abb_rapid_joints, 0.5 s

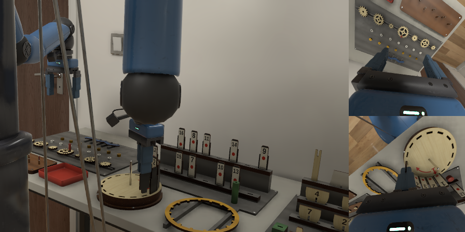R joints -22 -20 112 0 -93 60, 294 -128 109, 0 0 -100, 61 79 0, 3. L joints 9 23 84 0 -107 -9, 565 296 224, 0 0 -100, 0 100 0, 94. Torso joints 845. Base. Camera -555 -462 455, 93 29 -22, 31 -95 6
T_ROB_R: MoveAbsJ [-22.5,-19.8,112.5,-0.2,-92.6,59.8], vmax, fine, tool0;
T_ROB_R: g_MoveTo 2.9;
T_ROB_L: MoveAbsJ [9.5,23.2,83.7,0.0,-106.9,-9.5], vmax, fine, tool0;
T_ROB_L: g_MoveTo 94.0;
Set_torso [845.0];
Set_base [0.0,0.0,0.0];

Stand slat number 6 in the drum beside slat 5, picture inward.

T_ROB_R: MoveAbsJ [-22.3,-19.7,111.3,-0.2,-91.5,59.6], vmax, fine, tool0;
T_ROB_R: g_MoveTo 0.0;
Set_base [-0.1,-0.1,0.0];
